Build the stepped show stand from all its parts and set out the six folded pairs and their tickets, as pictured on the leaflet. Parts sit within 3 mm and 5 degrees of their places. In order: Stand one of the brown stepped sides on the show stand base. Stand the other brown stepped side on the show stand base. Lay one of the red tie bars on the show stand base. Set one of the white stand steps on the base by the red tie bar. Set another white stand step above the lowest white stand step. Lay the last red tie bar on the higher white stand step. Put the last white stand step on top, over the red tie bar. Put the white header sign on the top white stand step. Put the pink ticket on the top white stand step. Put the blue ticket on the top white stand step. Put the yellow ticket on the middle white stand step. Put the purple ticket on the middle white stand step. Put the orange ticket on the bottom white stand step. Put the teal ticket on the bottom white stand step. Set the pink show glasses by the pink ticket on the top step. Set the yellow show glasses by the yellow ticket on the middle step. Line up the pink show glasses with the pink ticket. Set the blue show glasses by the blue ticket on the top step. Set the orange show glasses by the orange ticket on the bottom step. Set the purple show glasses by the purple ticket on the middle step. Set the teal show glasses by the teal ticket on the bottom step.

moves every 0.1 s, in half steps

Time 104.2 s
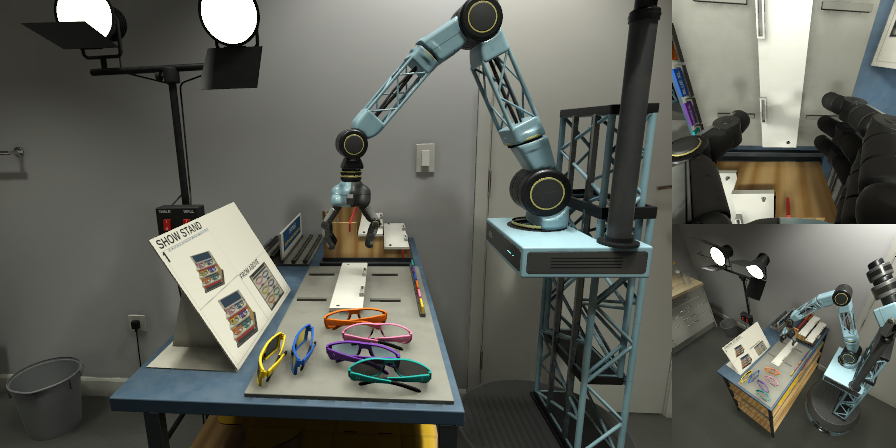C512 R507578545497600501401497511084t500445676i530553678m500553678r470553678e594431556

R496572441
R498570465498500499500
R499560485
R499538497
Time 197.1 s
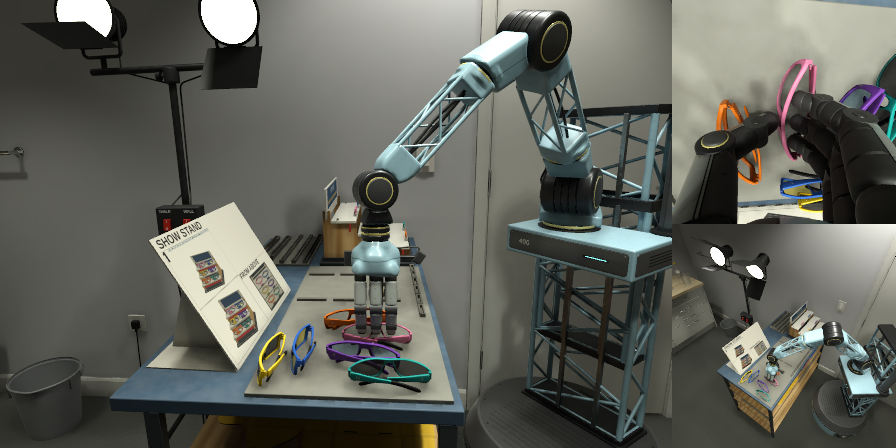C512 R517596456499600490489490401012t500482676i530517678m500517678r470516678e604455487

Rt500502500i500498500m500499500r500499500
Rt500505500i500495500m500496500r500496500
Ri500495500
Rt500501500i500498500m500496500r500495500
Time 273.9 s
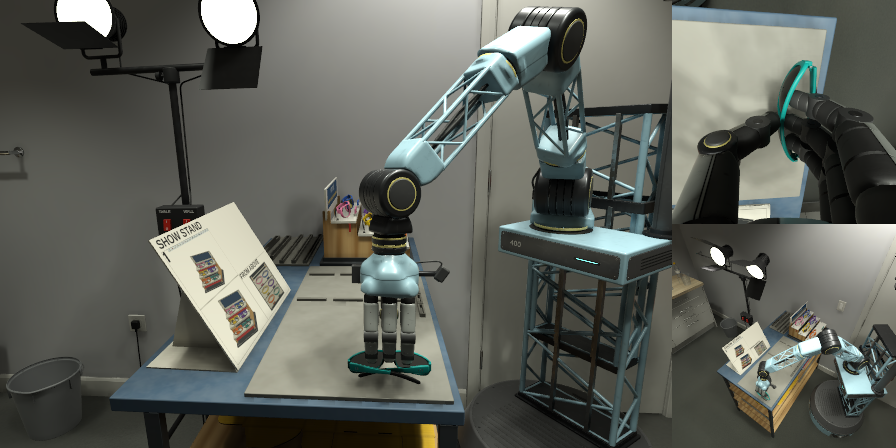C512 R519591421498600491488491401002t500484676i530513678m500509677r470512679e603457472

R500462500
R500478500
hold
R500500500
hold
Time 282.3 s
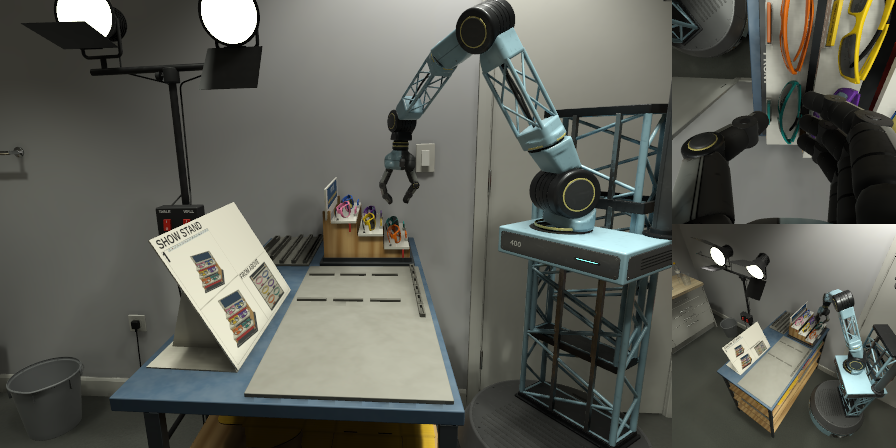C512 R555559638495600501401494510041t500467676i530531678m500531678r470531678e599434547

R491472420t500488500i500511500m500511500r500511500e554474452
R489476419e556476457
R490480428e551480465
R495486445500500500500e541484477
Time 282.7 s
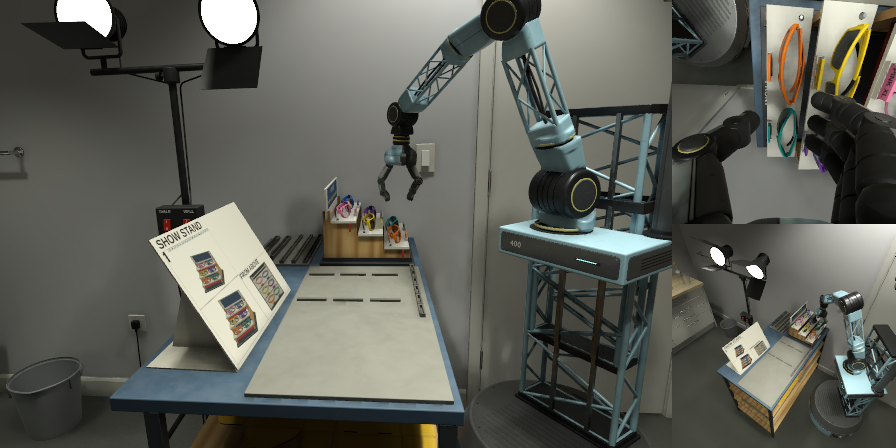C512 R554555622495600502401495510059t500458676i530540678m500540678r470540678e612429537

R496492464
R497496484
hold
hold
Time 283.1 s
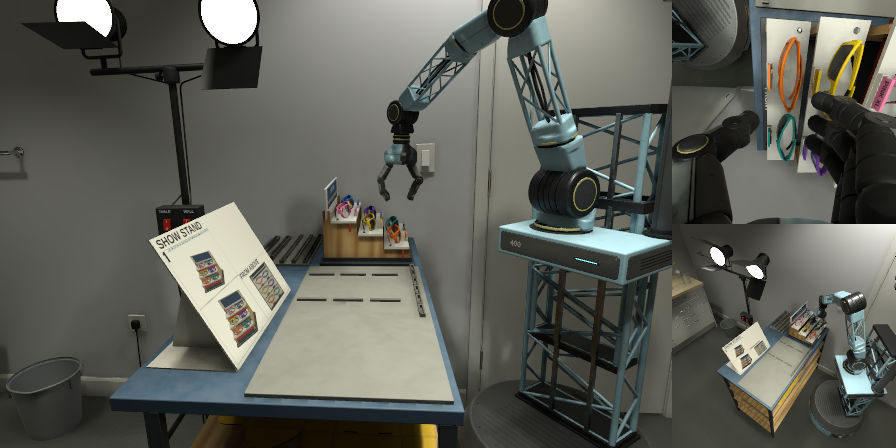C512 R553554619495600501401495510059t500457676i530540678m500540678r470540678e615427535

hold
hold
hold
hold
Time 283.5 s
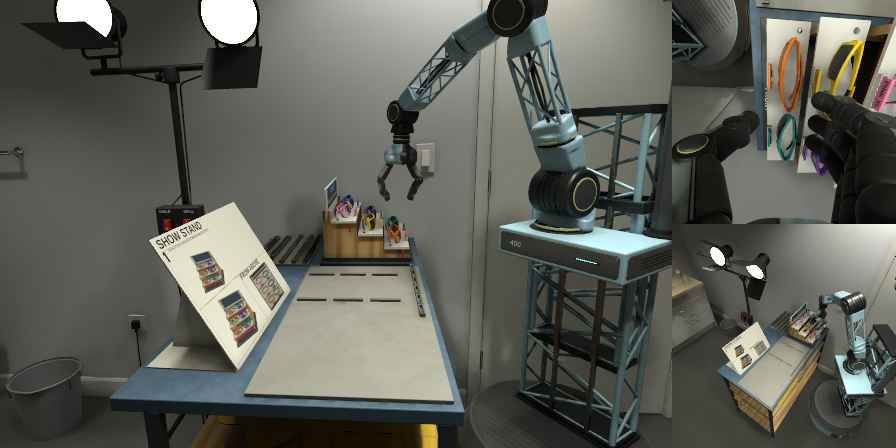C512 R553554619495600501401495510059t500457676i530540678m500540678r470540678e615427536

hold
hold
hold
hold
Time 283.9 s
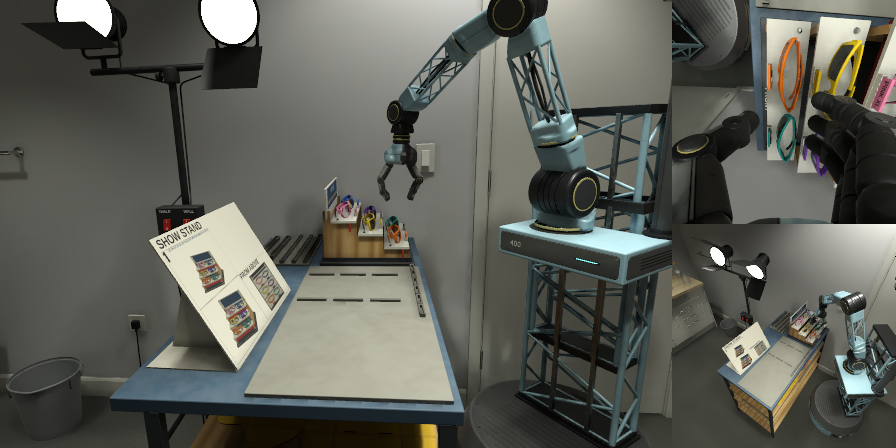C512 R553554619495600501401495510059t500457676i530540678m500540678r470540678e615427536

done
